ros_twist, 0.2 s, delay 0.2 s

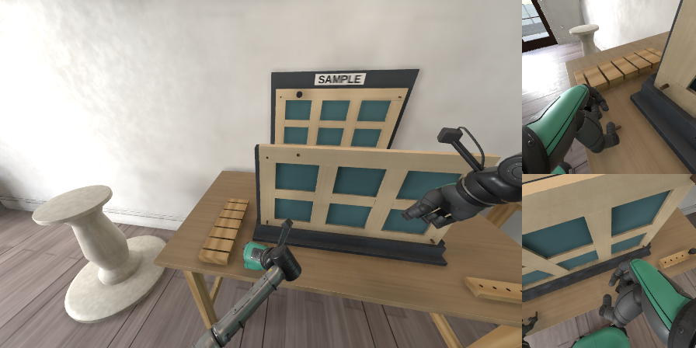R 510 -267 1031, 2 60 -80, 71 -57 -41, 8, tips 18 30 106, 18 63 108, 7 43 74, -10 40 66, -21 39 60. L 533 100 782, 51 -4 -86, -14 -99 -4, 12, tips 17 -27 106, 18 -66 107, 6 -43 73, -10 -40 65, -22 -39 59. Base. Head 10 24. Camera 138 15 1343, 85 16 -50, 17 -98 -2

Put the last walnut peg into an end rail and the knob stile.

right_twist: {linear: {x: 0.000, y: 0.000, z: 0.000}, angular: {x: 0.00, y: 0.00, z: 0.00}}
right_gripper: {position: 0.009}
right_thumb: {thumb_x: 0.000, thumb_y: 0.000, thumb_z: 0.000}
right_index: {index_x: 0.000, index_y: 0.000, index_z: 0.000}
right_middle: {middle_x: 0.000, middle_y: 0.000, middle_z: 0.000}
right_ring: {ring_x: 0.000, ring_y: 0.000, ring_z: 0.000}
right_little: {little_x: 0.000, little_y: 0.000, little_z: 0.000}
left_twist: {linear: {x: 0.001, y: -0.001, z: -0.018}, angular: {x: 0.00, y: 0.00, z: 0.00}}
left_gripper: {position: 0.013}
left_thumb: {thumb_x: 0.000, thumb_y: 0.000, thumb_z: 0.000}
left_index: {index_x: 0.000, index_y: 0.000, index_z: 0.000}
left_middle: {middle_x: 0.000, middle_y: 0.000, middle_z: 0.000}
left_ring: {ring_x: 0.000, ring_y: 0.000, ring_z: 0.000}
left_little: {little_x: 0.000, little_y: 0.000, little_z: 0.000}
cmd_vel: {linear: {x: 0.000, y: 0.000}, angular: {z: 0.00}}
head: {pan: 0.00, tilt: 0.00}
